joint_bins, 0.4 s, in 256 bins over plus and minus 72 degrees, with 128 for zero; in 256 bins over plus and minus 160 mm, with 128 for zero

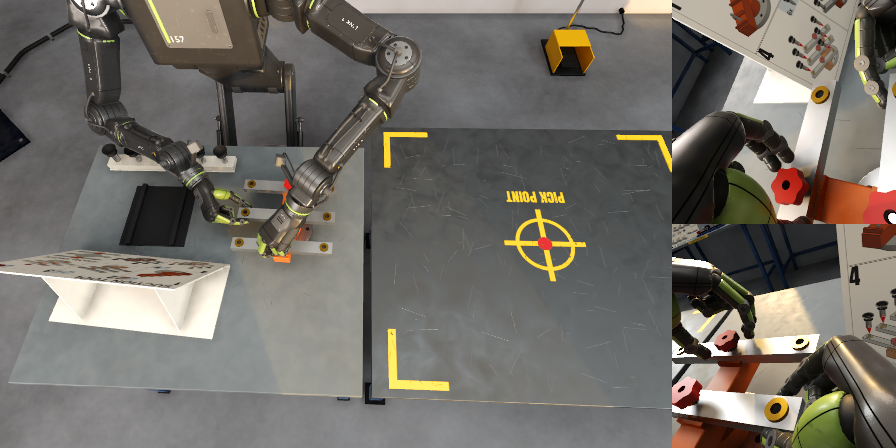R joints 23 20 -57 105 10 -38 91, 431 107 81, 2 84 -54, 100 -2 -1, 14, tips 15 26 124, 15 64 125, 6 45 62, -10 43 56, -22 42 51. L joints 82 55 -102 95 93 -36 -15, 517 212 103, 1 1 -100, -64 77 0, 49, tips 15 -15 124, 24 -78 125, 7 -78 125, -10 -40 65, -22 -39 59. Torso joints 412. Base. Camera 897 385 965, -45 -4 -89, -5 100 -3

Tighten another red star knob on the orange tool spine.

128 128 128 128 128 128 128 1 128 128 128 128 128 128 128 128 128 128 128 128 128 128 128 110 129 149 145 62 107 218 128 128 127 128 128 128 128 128 128 128 128 128 128 128 128 128 127 128 128 128
